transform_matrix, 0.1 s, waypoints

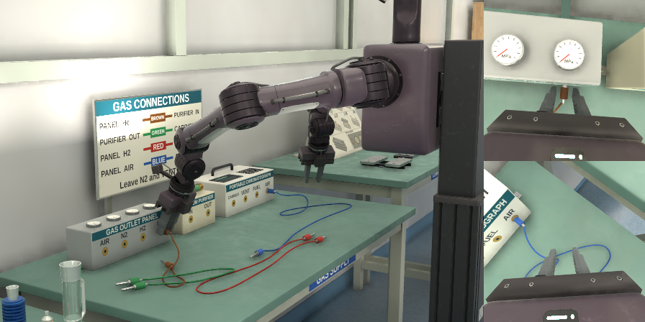R 467 -319 838, 29 -31 -91, -72 -69 0, 31. L 619 294 789, 42 -1 -91, -1 -100 0, 31. Base. Camera -530 1765 1307, 51 -84 -17, -85 -52 0
right matrix: 0.626 -0.724 0.290 0.467 -0.656 -0.690 -0.307 -0.319 0.422 0.002 -0.907 0.838; gripper: 0.031
left matrix: 0.906 -0.014 0.423 0.619 -0.013 -1.000 -0.006 0.294 0.423 0.000 -0.906 0.789; gripper: 0.031
base: 0.000 0.000 0.000

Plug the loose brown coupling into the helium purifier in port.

right matrix: 0.627 -0.722 0.292 0.467 -0.654 -0.691 -0.307 -0.319 0.424 0.002 -0.906 0.838
left matrix: 0.906 -0.010 0.423 0.583 -0.009 -1.000 -0.006 0.295 0.423 0.001 -0.906 0.819
